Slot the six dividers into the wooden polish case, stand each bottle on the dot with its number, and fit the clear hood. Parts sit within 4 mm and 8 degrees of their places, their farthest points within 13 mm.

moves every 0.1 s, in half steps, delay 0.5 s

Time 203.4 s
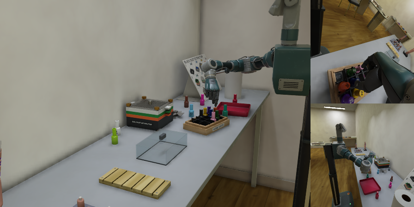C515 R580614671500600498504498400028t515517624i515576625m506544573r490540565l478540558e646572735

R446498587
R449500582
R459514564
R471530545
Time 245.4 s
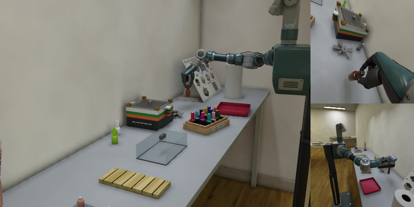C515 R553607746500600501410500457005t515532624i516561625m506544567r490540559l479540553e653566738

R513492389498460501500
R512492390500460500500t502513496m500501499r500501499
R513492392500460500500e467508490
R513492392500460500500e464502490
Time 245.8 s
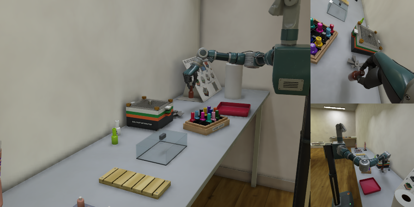C515 R556604722500600501423500436005t515532624i516561625m506544564r490541557l479541552e654566738

R513492392499462498500
R513492389497462500500
R514494386497462500500
R512494385500462500500
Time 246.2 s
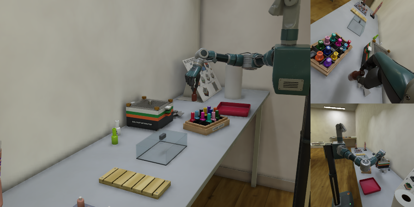C515 R558603702499600501443500418006t515532624i516561625m506545563r490542556l478541551e650568737

R514494383500464500500
R514500383500468500500
R514510386500472500500e441510462
R513526399500478500500
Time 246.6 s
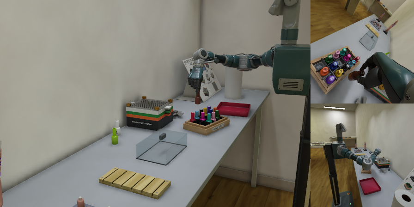C515 R561601676499600500471500404006t515532624i516561625m506545562r490542556l478541551e638570733

R510544421498484501500
R507552450498490501500
R505548474
R503534490
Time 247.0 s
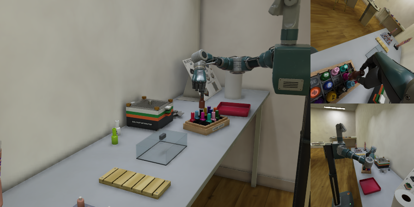C515 R564602652500600500496500400006t515532624i516561625m506545562r490542556l478541551e624572725

R502516496
hold
hold
hold
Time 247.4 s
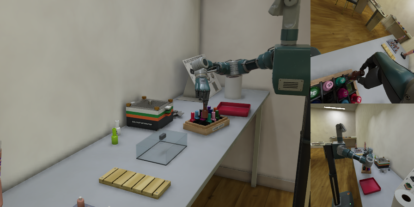C515 R565611640499600500504500400006t515532624i516561625m506545562r490542556l478541551e620578719

R502506499
R500514500
R501524502500500497500
R500530500
R502532499500500500500
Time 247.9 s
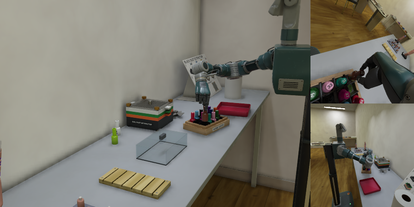C515 R565614640499600500504500400006t515532624i516561625m506545562r490542556l478541551e620579719

R500532497
R502530499
R502528499
R503522498
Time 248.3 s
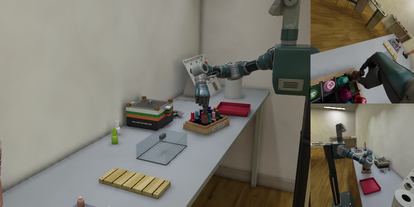C515 R565617641500600500504500400006t515532624i516561625m506545562r490542556l478541551e621580719

R502514496
R500506497
R500502497
hold
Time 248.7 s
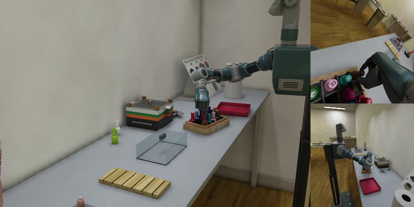C515 R565624641500600499504499400006t515532624i516561625m506545562r490542556l478541551e622583718

hold
R500500497t501507498i501494498
Rt500499500i500499500
Ri500501500
Rt500498500i500501500
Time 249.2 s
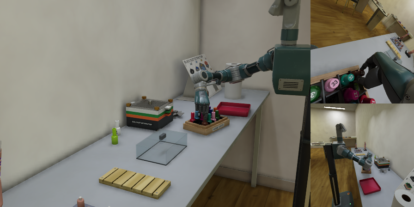C515 R565627641500600499504499400007t515532624i516562625m506545562r490542556l478541551e623585718

R503498498t500498500i500502500
R503496498t500497500i500503500
R500492497t500492500i500508500m500499504r500500503l500499502
R500486497m500500505r500499504l500498505
R500468497i499505500m500500506r500497504
R502454496m500500506r500499505e492474506
R502452496m500500505l500500502
R502462499m500500502r500500504
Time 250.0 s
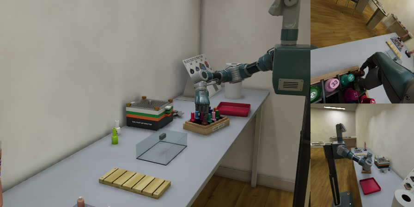C515 R565626641500600499504499400012t515528624i516565625m506545562r490542556l478541551e623585718

R502480499m500500502r500500502l501500502
R500492497r500500502
Rm500500502r500500502l501500502
Rm500500502
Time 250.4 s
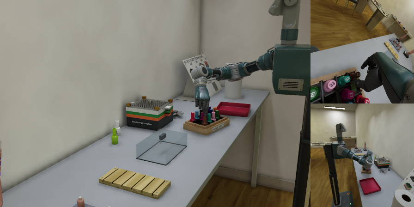C515 R565619641500600499504499400021t515522624i515572625m506545570r490540562l478539556e622582719

hold
Rm500499501
R502500499
R502502499
hold
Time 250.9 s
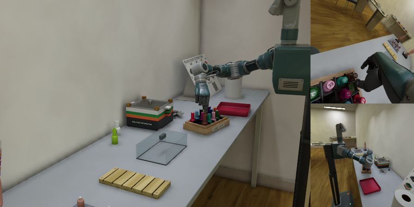C515 R565615641500600499504499400021t515522624i515572625m506544574r490540566l479539559e621579719

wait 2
B502503500
B508510501
B517520501
B527530501
B534538502
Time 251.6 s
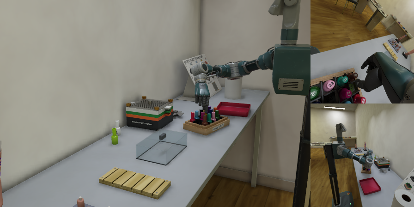C515 R565616641500600499504499400021t515522624i515572625m506543574r490540566l479539559e621579719

B539544503
B541547503
B541548502
B539545502
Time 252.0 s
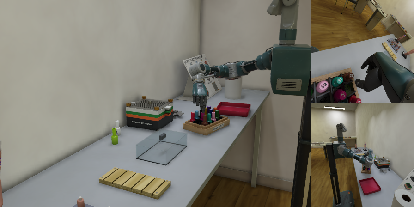C515 R560615638500600499504499400021t515522624i515572625m506543574r490540566l479539559e616579716

B535540502
B530533501
B522525501
B513515500
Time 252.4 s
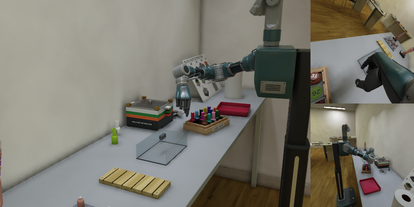C515 R533616623500600500505500400021t515522624i515572625m506543574r490540566l479539559e588579701

hold
hold
hold
hold
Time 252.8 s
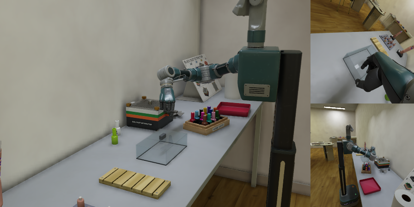C515 R516616612500600500505500400021t515522624i515572625m506543574r490540566l479539559e571579692

hold
hold
hold
hold
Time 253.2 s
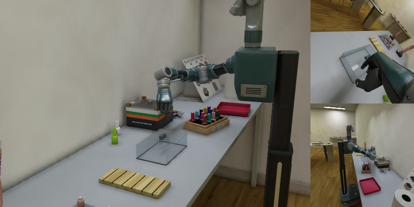C515 R515615612500600500505500400021t515522624i515572625m506543574r490540566l479539559e570579691

R500494517500504500500t500498500i500502500
R496488538500508500500t500496500i500504500
R492482566500514500500
R490476587500518500500
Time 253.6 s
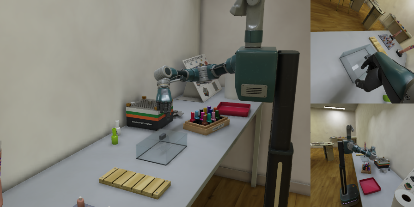C515 R515616612500600500505500400021t515522624i515572625m506543574r490540566l479539559e569579691

R488472601500524500500
R486472605500530500500
R487474607502534499500
R486476608503536500500e551472532
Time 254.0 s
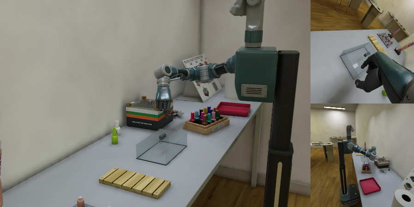C515 R514614617500600499501499400024t515520624i515574625m506543574r490540566l479539559e572579693

R486482608503538500500e549472529
R487488607500538500500
R489494606500538500500
R488496604502540499500
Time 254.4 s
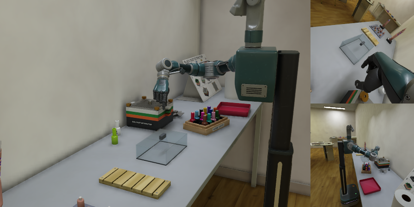C515 R511609640500600499482499402026t515518624i515576625m506543574r490540566l479539559e582575701

R488498604503540500500
R486498605503540500500
R486498608501538502500
R487498610500538500500e509486506
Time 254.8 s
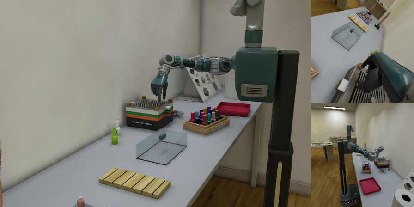C515 R507605666500600499452499412026t515518624i515576625m506543574r490540566l479539559e595569708

R488500611502536499500
R487502610503534500500
R486514605501530502500
R487528600501526502500
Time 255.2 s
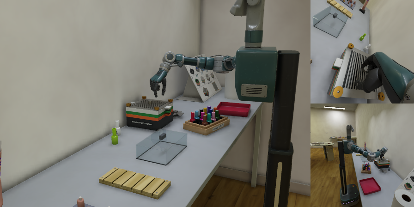C515 R504605689500600500429500430026t515518624i515576625m506543574r490540566l479539559e600567709

R491548579502518499500
R495562554502510499500
R498560527503504500500
R499544508
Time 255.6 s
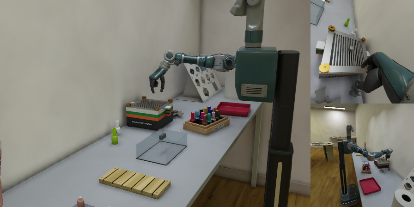C515 R501606710500600500415500447026t515518624i515576625m506543574r490540566l479539559e600566710

R502522499
hold
R502498496
R502498496500502500500
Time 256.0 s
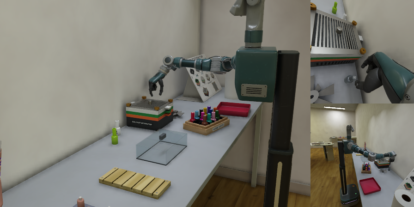C515 R499618727501600499409500458026t515518624i515576625m506543574r490540566l479539559e595569708

hold
hold
hold
hold
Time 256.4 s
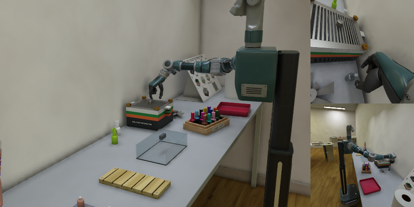C515 R499621727500600500409500458026t515518624i515576625m506543574r490540566l479539559e595571707

hold
R503496498
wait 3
R499512496t500505500i500495500
R498528494
R498536494
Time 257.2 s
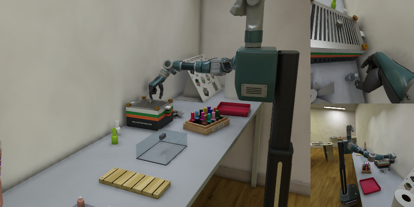C515 R499621727500600500409500459026t515518624i515576625m506543574r490540566l479539559e595571707

R500534497t500504500i500495500e491508494
R502526496
R503518498t500503500i500495500
R502508496t500503500i500495500
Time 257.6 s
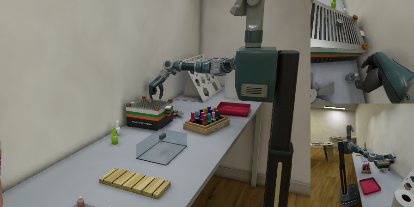C515 R498624727500600500409500458022t515521624i515572625m506543574r490540566l479539559e594572707

Rt500503500i500495500
Rt500503500i500495500
Rt500504500i501495500
Ri501495500
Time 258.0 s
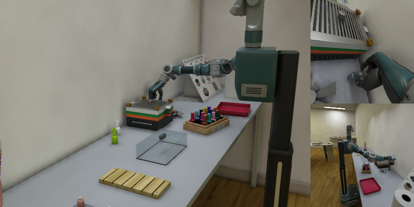C515 R498630727500600500409500458016t515525624i515568625m506543574r490540566l479539559e594573706

Rt500504500i501495500
Rt500503499i500496498r500500499
R503496498t501508498i501492497m500500498r500500497l500500498
R503480498500498500500t501514496i502487495m500500497
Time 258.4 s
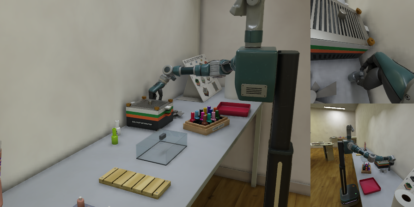C515 R498631727500600500409500459010t515528624i515563625m506543574r490540566l479539559e593574706

R504458495r500500497l501500497
R512430489t501514496i502487496m500500497r500500497
R524410482501496502500m500500497r500500497l501501498
R547410470500490500500m500500497r500500497l500500498
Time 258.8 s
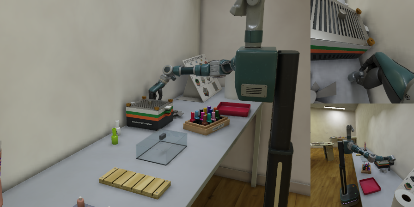C515 R498630727500600500409500459008t515529624i516560625m506543574r490540565l479539559e593574706

R568424457500484500500m500500497r500500497l500500498
R582446446500478500500
R592464439500474500500m500500497r500501497l500501498e585470514
R595480437499470498500
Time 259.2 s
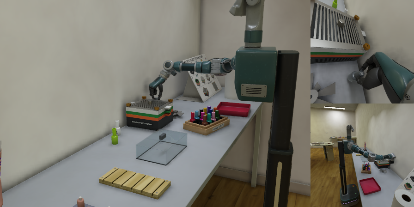C515 R500618725500600500410500457006t515530624i516559625m506544570r490540562l479540556e598569709

R598486437499466498500m500500497l500501498
R598490437497464500500
R599490436497462500500m500501498r499501499l500501499
R599490436500460500500
